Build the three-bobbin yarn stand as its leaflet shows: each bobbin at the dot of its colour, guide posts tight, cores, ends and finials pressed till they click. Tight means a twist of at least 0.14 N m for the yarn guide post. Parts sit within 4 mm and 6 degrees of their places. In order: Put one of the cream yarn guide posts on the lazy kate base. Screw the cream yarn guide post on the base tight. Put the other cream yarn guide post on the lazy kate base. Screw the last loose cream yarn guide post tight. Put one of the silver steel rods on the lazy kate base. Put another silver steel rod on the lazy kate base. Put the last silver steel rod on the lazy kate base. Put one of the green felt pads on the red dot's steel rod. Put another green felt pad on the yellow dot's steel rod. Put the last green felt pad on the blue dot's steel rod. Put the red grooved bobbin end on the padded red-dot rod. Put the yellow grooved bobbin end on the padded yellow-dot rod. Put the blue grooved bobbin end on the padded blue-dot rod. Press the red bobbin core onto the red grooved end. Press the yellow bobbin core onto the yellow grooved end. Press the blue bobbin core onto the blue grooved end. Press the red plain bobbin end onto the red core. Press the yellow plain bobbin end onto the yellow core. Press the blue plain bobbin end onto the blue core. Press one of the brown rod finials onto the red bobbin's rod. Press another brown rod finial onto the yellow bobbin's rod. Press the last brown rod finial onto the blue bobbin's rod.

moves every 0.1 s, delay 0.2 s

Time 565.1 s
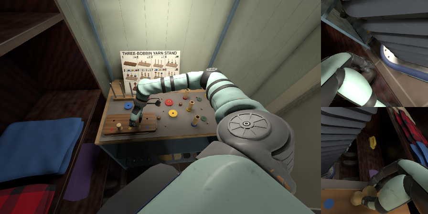C552 R470632326501600500427501431017t512525604i518554605m503554605e554568340 L442744197504596472513472405081t513510603i518411604m503410605e445625171 E464548

R501499499500549500500t502513496i499490497
R501499499500548501500t501512496
R501499499500548501500
R501499500501549501500t502513496i499489496
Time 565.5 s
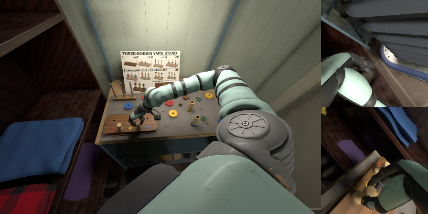C552 R470632325501600500400501499018t513525604i518555605m503555605e562567339 L442744197504596472513472405081t513510603i518411604m503410605e445625171 E464548

R501499500501550501500t502516495i499487496m500493498
R501499500501549500500t502518494i499486495
R501499500501549499500t502519494
R501499500501549499500t502518494m501493497
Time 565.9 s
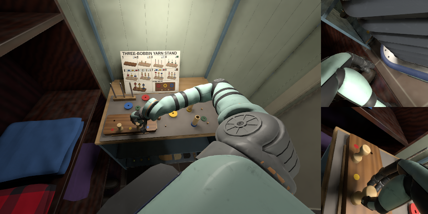C552 R470632326500600499426501567017t513525604i519554605m503555605e558582335 L442744197504596472513472405081t513510603i518411604m503410605e445625171 E464548

R501499500502546499500i498486495
R500498500502528500500t501517494
hold
Rt501516495i498488496m500494498
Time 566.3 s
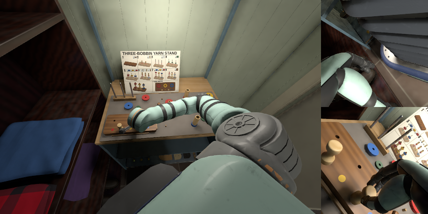C552 R470632326499600500479500598017t513524604i518554605m504554605e545595329 L443744197504596472513472405081t513510603i518411604m503410605e445625171 E464548

R501498499501500499500
hold
hold
R502499500500499500500t501512496i500491497m501496498
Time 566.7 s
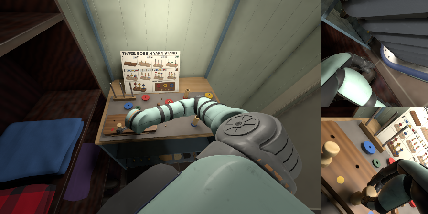C552 R470632325500600500479500598018t513524604i517554605m503554605e544596329 L442744197504596472513472405081t513510603i518411604m503410605e445625171 E464548

R502499500500497500500t500504499i500497499m500499499
R502499499500490500500t500499500i500501500m500501500
R501499499500481500500i499501500m500502500
R501499500500468500500t499498500i500501500m500502500
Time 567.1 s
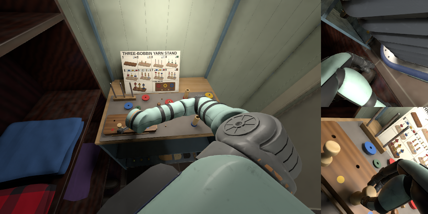C552 R470632326500600500472500596019t514524604i518556605m503555605e546594330 L442744197504596472513472405081t513510603i518411604m503410605e445625171 E464548

R502499500500456500500t499498500i500502500m500502500
R501498499500451500500t499498500i500502500m500502500
R501498499499450500500t500498500
R501498500499450500500t500499500
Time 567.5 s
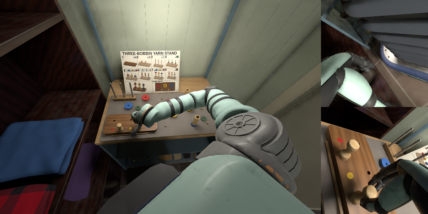C552 R470633325501600501423500564024t513521604i518558605m503558605e558582334 L442744197504596472513472405081t513510603i518411604m503410605e445625171 E464548

R500498500499450501500
R500498500499451501500
R500497501499452501500
R499497502499452500500
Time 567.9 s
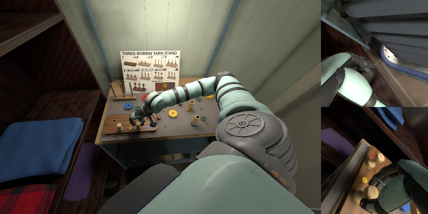C552 R470633325501600501400501493026t513520604i517559605m503559605e562567338 L442744197504596472513472405081t513510603i518411604m503410605e445625171 E464548

R499497501499451500500t500499500
R499497499499450501500
R499498498499450501500
R499498498499450500500m500501500
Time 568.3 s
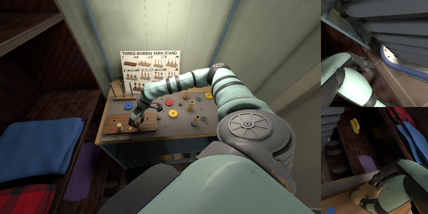C552 R470632326500600501431501427026t513520604i517559605m503559605e553566341 L442744197504596472513472405081t513510603i518411604m503410605e445625171 E464548

R499498498499450499500
R500498498500450499500
R500498499500450500500
R500498499500450500500e458494496
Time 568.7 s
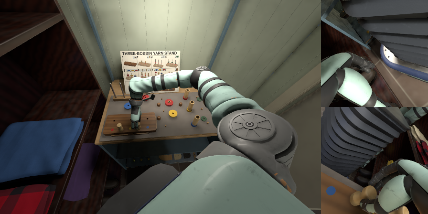C552 R470632325500600500510500401027t513520604i517559605m503559605e536568341 L442744197504596472513472405081t513510603i518411604m503410605e445625171 E464548

R500498499501452500500
R500498499501469499500
R500498499
hold
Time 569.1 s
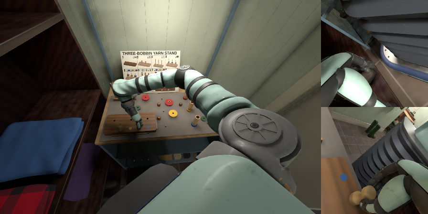C552 R470632326500600499560500420027t513520604i517559605m503559605e522567340 L443744197504596472513472405081t513510603i518411604m503410605e445624171 E464548

R501499500500499500500
hold
Rt500501500i500497500m500498500
R501498499500501500500t500504500i500494500m500496500
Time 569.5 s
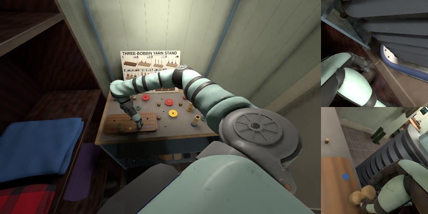C552 R470632326500600500562499421027t513520604i517559605m503559605e521566339 L442744197504596472513472405081t513510603i518411604m503410605e445624170 E464548

R501498499500502500500m500496500
R501499499500503500500t500504500i500498499m500496500
R501499499500505500500t500504499i500495499m500499500
R500499499500512500500t501517495i500488496m500496498
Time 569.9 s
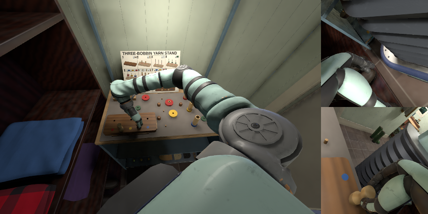C552 R470632326500600499560499420021t513521604i517555606m503555605e521566340 L442744197504596472513472405081t513510603i518411604m503410605e445624171 E464548

R500499499500520500500t503527489i499481493m501493497
R501499499501532501500t504527489i499481492
R501498499501543501500t503520494i499484495m500496499
R501498499500547500500
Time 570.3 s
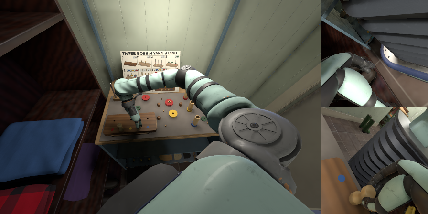C552 R470632325500600500531500405017t512524604i518554605m504553604e528567340 L443744197504596472513472405081t513510603i518411604m503410605e445624170 E464548

R501499499499548500500t504521493
R501499499500549501500t505521493e542498500
R501499499500549501500t506519494i499486495m501497499
R501499499500548501500t506516495i499488496m501498499
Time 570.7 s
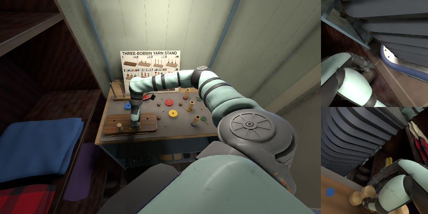C552 R470632325501600500459501409017t511523604i518554606m503552604e545568341 L442744197504596472513472405081t513510603i518411604m503410605e445624170 E464548

R501499499500548500500t505514496i499489497m500499500
R502499499500547500500t505513497i499490497
R502499498500545501500m500499500
R501500497500545501500t504512497e517517492
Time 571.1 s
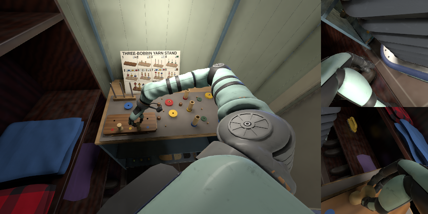C552 R470632326501600500408501460018t512524604i518555606m503553604e558563340 L442744197504596472513472405081t513510603i518411604m503410605e445624171 E464548

R501500497500547500500
R501499498501549501500t505511497
R500499499501550501500t505511497
R500499499501549501500t504512496i499488496m500497499
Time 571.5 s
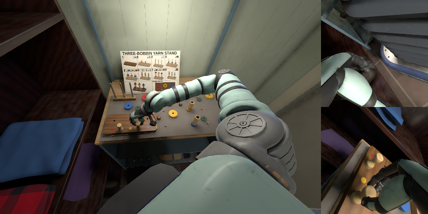C552 R470632325501600499408501539018t513524604i518555606m503554605e562573337 L442744197504596472513472405081t513510603i518411604m503410605e445624171 E464548

R500499499501549500500t504513496
R500499499501549499500t503514496
R500499499501549499500t503515496i499487496
R499498498502534500500t503516495
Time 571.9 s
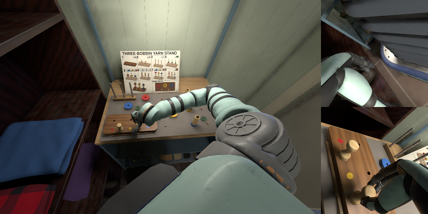C552 R470632326500600498451501587018t514524604i518555606m503553605e552588333 L442744197504596472513472405081t513510603i518411604m503410605e445625171 E464548

R499498498502513499500
R500499499501503499500
Rt503512497i499489497
Rt502509497i499491497m500499499
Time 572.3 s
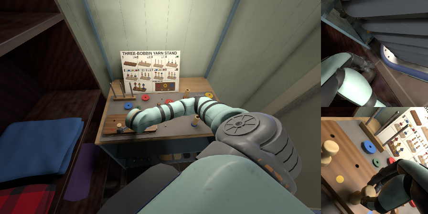C552 R470632325500600500480500598018t514524604i518555606m503553605e544595329 L442744197504596472513472405081t513510603i518411604m503410605e445625171 E464548

R500499500500499500500t501504499i499496499
R500499500500498500500t499500500i501500500m500501500
R501499499500492500500t500499500i500501500
R501499499500485500500t500499500i500502500m500502501e512487508
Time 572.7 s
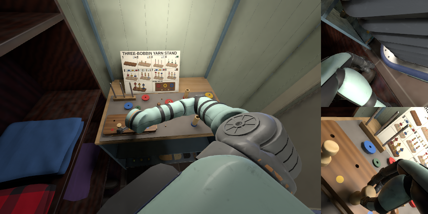C552 R470632326500600500478500598020t514522604i518555606m503554604e545595329 L442744197504596472513472405081t513510603i518411604m503410605e445625171 E464548

R501499500500472500500t500498500i500502500m500503500
R501499500500459500500t500498500i500502500m500503500
R501498500500452500500i500502500
R501498499500450500500i500502500m500502500
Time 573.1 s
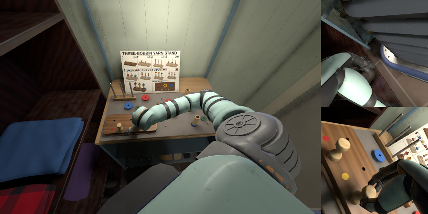C552 R470633325501600500440500580024t514521604i518558606m503557605e554586334 L442744197504596472513472405081t513510603i518411604m503410605e445624171 E464548

R500498499499450501500t499500500e520462509
R500498500498450501500t499500500
R500498500499452500500i500500499
R500497501499454501500
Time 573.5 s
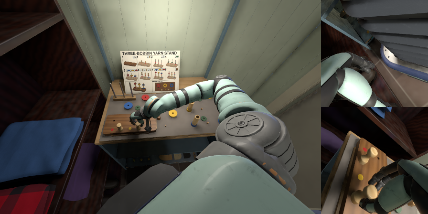C552 R470633325501600501400501507027t513520604i518560606m503559605e562570338 L442744197504596472513472405081t513510603i518411604m503410605e445624170 E464548

R500497502499455500500
R499497501499453500500
R499497499499451500500
R499498498498450500500
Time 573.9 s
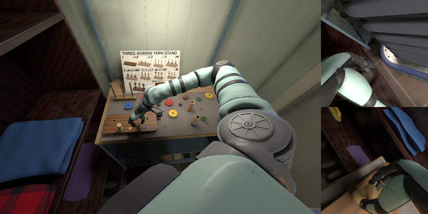C552 R470633326501600501415501448027t513520604i518560605m503559605e556562341 L442744197504596472513472405081t513510603i518411604m503410605e445624170 E464548

R499498498498450500500
R499498498499450500500
R500498499500450500500
R500498499500450499500
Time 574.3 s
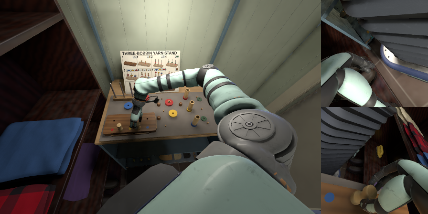C552 R470633325499600500484500401027t513520604i518560605m503559605e542567342 L442744197504596472513472405081t513510603i518411604m503410605e445624170 E464548

R500498498501450499500
R500498498501450499500
R500498499500462499500
R500498499500482499500
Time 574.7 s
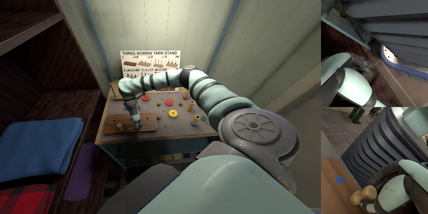C552 R470632325499600500548500412027t513520604i518560605m503559605e525567340 L442744197504596472513472405081t513510603i518411604m503410605e445624170 E464548

hold
hold
hold
hold
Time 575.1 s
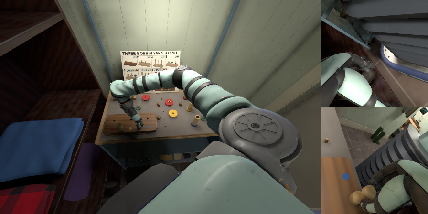C552 R470632325500600499561499421027t513520604i518560605m503559605e521567339 L442744197504596472513472405081t513510603i518411604m503410605e445624170 E464548

Rt500505500i500496500m500496500
R501498499500502500500
R501498499500503500500
R501499499500505500500t500499500i500496500m500497500
R501499499500513500500t501506499i499497500m501499500
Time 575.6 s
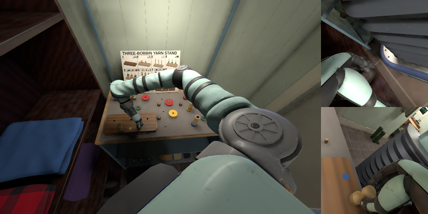C552 R470632325500600499560499420021t513522605i518557605m503555605e522567339 L443744197504596472513472405081t513510603i518411604m503410605e445624170 E464548

R501499499501521500500t502519494i499490497m501496498
R501499499501533500500t503530488i499484494m501492497e523499505
R501499499500544501500t504529488i499484494m500492497
R501498499500548501500t504527489i499484494m500491497
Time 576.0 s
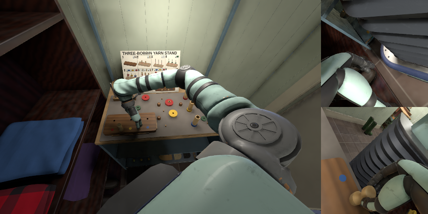C552 R470632325501600500538500407018t512524604i518555605m504554604e528567341 L443744197504596472513472405081t513510603i518411604m503410605e445624170 E464548

R501498499499548501500t504526490i499485494m500492497
R500498499499548501500t504524491i499486495
R500498500500549500500t504521493i499488496m500494498e538492499
R500499500500549500500t504519493i499489496
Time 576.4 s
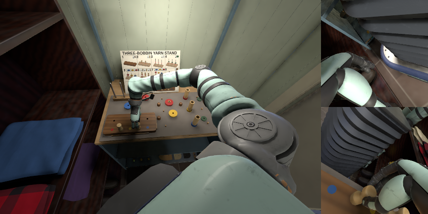C552 R470632325500600500458500409017t511525604i518554605m503554605e545567341 L442743197504596472513472405081t513510603i518411604m503410605e445624170 E464548

R501499500500549501500t504517494i499490497m500495498
R501499500500547501500t503516495
R501499498500544500500t502515496e517498496
R501499498500545500500t502515495e517519492
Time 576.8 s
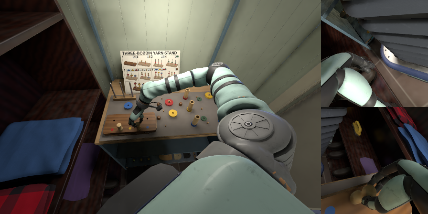C552 R470632326501600500408501462017t513525604i518556605m503554605e557561341 L442744197504596472513472405081t513510603i518411604m503410605e445624170 E464548

R500499499500548501500
R500499499501549501500
R500499499501549501500t503516494i499488496
R500499500501550501500t503517494i499487496
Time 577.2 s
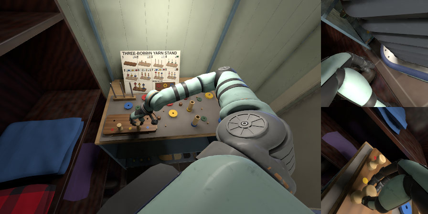C552 R470632325501600499403501523017t513525604i518556605m503554604e562572337 L442744197504596472513472405081t513510603i518411604m503410605e445624170 E464548

R500499500501550500500t503518494m501494498
R500499500501549499500t502520493i499486495
R500498500502547499500
R499498500502531499500
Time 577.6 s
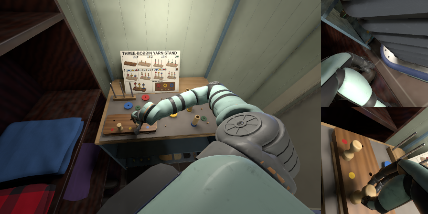C552 R470632326499600498453501588017t513525604i519556605m503553604e551587333 L442744197504596472513472405081t513510603i518411604m503410605e445624170 E464548

R499498500502512499500t503519493i498487496
hold
hold
R500499500500499500500t503516495i499489497m500496498
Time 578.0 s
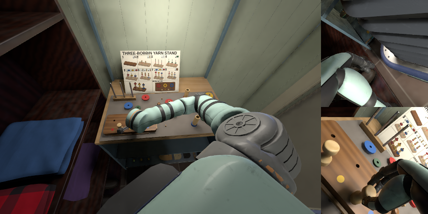C552 R470632325500600500480500598017t512525604i518555605m503554605e544594330 L442744197504596472513472405081t513510603i518411604m503410605e445624170 E464548

R500499500500497500500t501507499i500495499m500498500
R500499500500490500500t499500500i501500500m500501500
R500499500500481500500t500499500i500501500
R501499499500468500500t500499500i500502500m500502500
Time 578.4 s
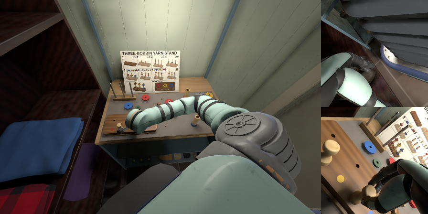C552 R470632326500600500475500597018t513524604i518556605m503554605e546592331 L442744197504596472513472405081t513510603i518411604m503410605e445624170 E464548

R501499499500456500500t500498500i500502500m500503500e532467512
R501499500499451500500i500502500
R501498500499450500500
R501498499499450500500t500498500i500499500m500501500
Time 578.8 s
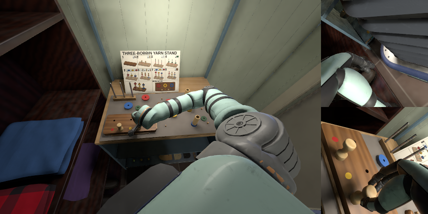C552 R470633325501600500429500570023t513522605i518558605m503557605e558580335 L442744197504596472513472405081t513510603i518411604m503410605e445624170 E464548

R500498499499450501500i500499500m501501500
R500498499499452501500
R500498501499455500500m500501500
R500498502499455500500i500501500
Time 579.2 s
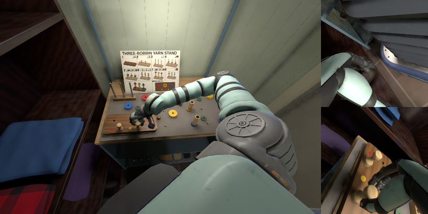C552 R470633325501600501400501493026t513520605i518558605m504558605e561565339 L442744197504596472513472405081t513510603i518411604m503410605e445624170 E464548

R499498500499454500500
R499498499498452500500
R499497498498451500500
R500497498499451500500
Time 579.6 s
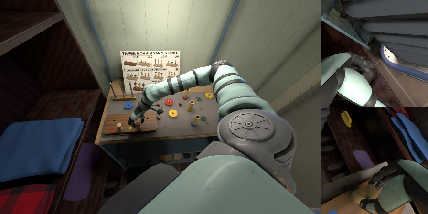C552 R470633326501600502423501437027t513520605i518559605m503559605e552564341 L442744197504596472513472405081t513510603i518411604m503410605e445624170 E464548

R500498498499450500500
R499498498500450499500
R499498498500450499500e455497497
R500498498500450499500
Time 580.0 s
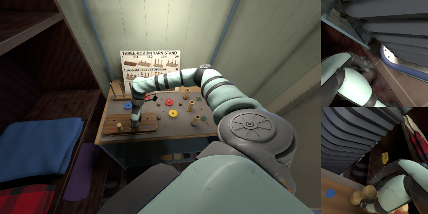C552 R470632326499600500487500401027t513520605i518559605m503559605e536567341 L442744197504596472513472405081t513510603i518411604m503410605e445624170 E464548

R501498498501451499500
R501499499501465499500
R500499499500485499500
hold
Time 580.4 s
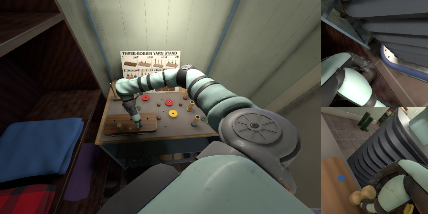C552 R470633326499600500556500417027t513520605i518559605m503559605e522566340 L442744197504596472513472405081t513510603i518411604m503410605e445625171 E464548

hold
R501498499501501500500t500502500i500499500m500499500
R501498499501502500500t500506500i500495500m500496500
R501499499500503500500
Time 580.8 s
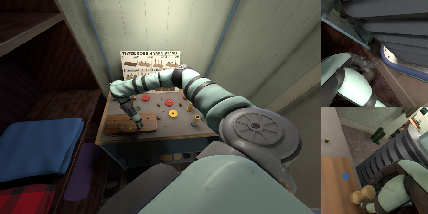C552 R470633325500600499561500421027t513520605i518559605m503559605e521566339 L442744197504596472513472405081t513510603i518411604m503410605e445625171 E464548

R501499499500505500500t500501500i500495500m500495500
R501499499500512500500t501506498i499497499m500499500
R501499499500521500500t502517495i499491497m501497499
R501499499500533500500t503527490i499485494m501495497
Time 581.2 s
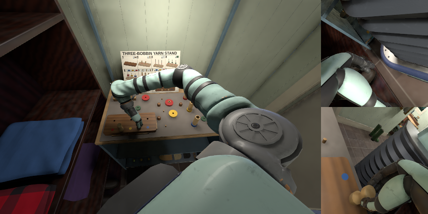C552 R470633325500600500555500417021t512522605i518555606m503554605e523566340 L442744197504596472513472405081t513510603i518411604m503410605e445625171 E464548

R501499499500544500500t503525491i499486495
R501498499500548501500i499485495m500494498e539499505
R501498499500549501500
R501498499499549501500t505522492m500495498
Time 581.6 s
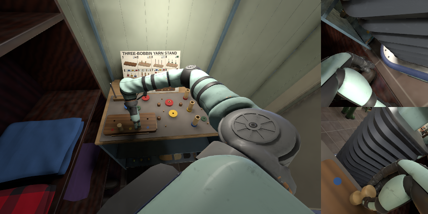C552 R470633325501600501494501400017t511524604i518555605m504554604e536566341 L442744197504596472513472405081t513510603i518411604m503410605e445624170 E464548

R501499499500549501500t505521492i499486495m500495498
R500499499500548500500t505519494i499488496m500496499
R501499499500548500500t504518495
R501499499500546501500t503517495
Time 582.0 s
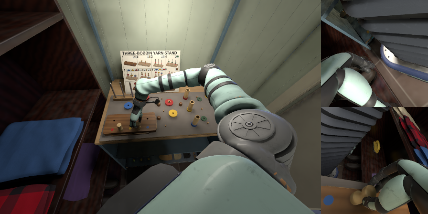C552 R470632326501600500427501431017t512524604i517555605m503553604e552564341 L442744197504596472513472405081t513510603i518411604m503410605e445624170 E464548

R501499498500543501500t503516495i500489497m501497499
R501499498500544500500t503515496e517516493
R500499498500546501500t503514496
R500499499501549501500
